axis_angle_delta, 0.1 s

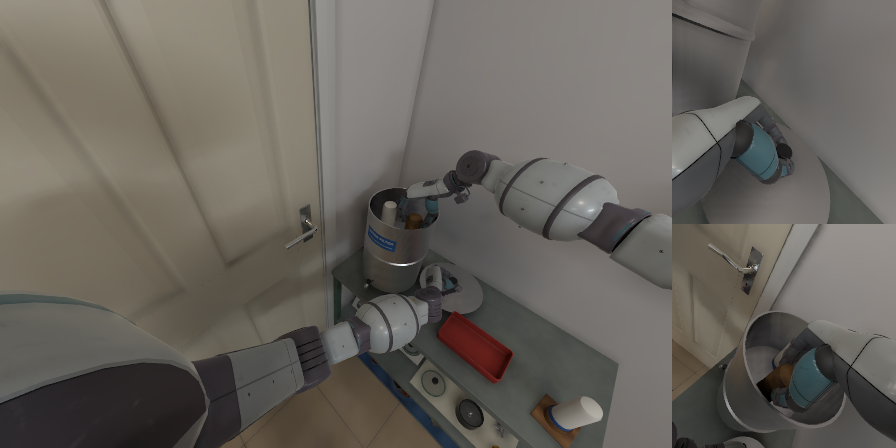R 771 49 320, 1 0 -100, 23 97 0, 41, tips 22 27 153, 29 88 155, 5 88 154. L 809 -150 42, 52 -67 -54, -79 -61 0, 11, tips 21 -36 153, 23 -80 154, 9 -56 78. Base. Camera 102 34 856, 68 30 -67, 41 -91 0

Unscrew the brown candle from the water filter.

right position: 0.1 -0.1 0.1; rotation: -0.03 0.01 1.00 19.5; gripper: 2.6; thumb: 0.2 2.9 -0.8; index: 0.0 -2.1 -0.5; middle: 0.1 -1.0 -0.3
left position: 0.1 0.0 -0.1; rotation: 0.84 -0.53 0.13 0.1; gripper: 0.0; thumb: 0.1 -2.9 -1.0; index: 0.5 2.8 -1.0; middle: 0.0 0.0 0.0
base: 0.0 0.0 0.0
